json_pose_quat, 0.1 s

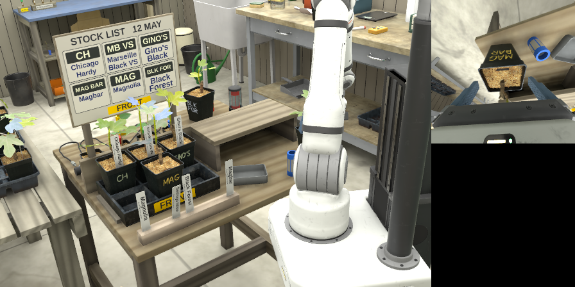R -63 -435 146, 13 -44 -89, 96 27 0, 110. Base. Camera 353 945 822, -5 -89 -45, -99 9 -7
{"arm": {"position": [-0.063, -0.435, 0.146], "rotation": [0.187, 0.587, 0.775, -0.140], "gripper": 0.110}, "base": [0.000, 0.000, 0.000]}

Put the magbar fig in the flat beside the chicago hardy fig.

{"arm": {"position": [-0.060, -0.445, 0.125]}}
